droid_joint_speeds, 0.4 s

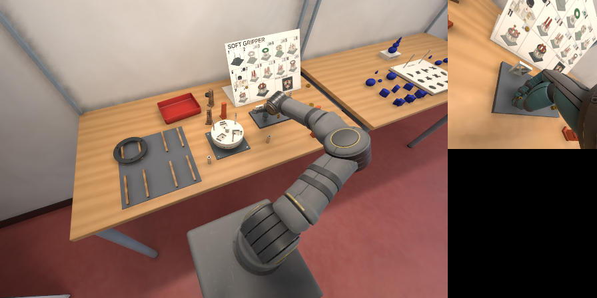R joints 79 67 68 89 -94 40 48, 534 -299 31, 0 0 -100, 87 -49 0, 6, tips 13 29 105, 18 46 106, 3 49 106. Torso joints 524. Base. Camera 8 130 663, 55 -22 -80, -38 -93 0

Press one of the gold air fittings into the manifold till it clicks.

[0.00, 0.00, 0.00, 0.00, 0.00, 0.00, 0.00, 1.00, 0.002, 0.021, -0.007, -0.002, -0.004, -0.006, 0.002, -0.005, -0.004, 0.000, 0.000, 0.000, 0.000]
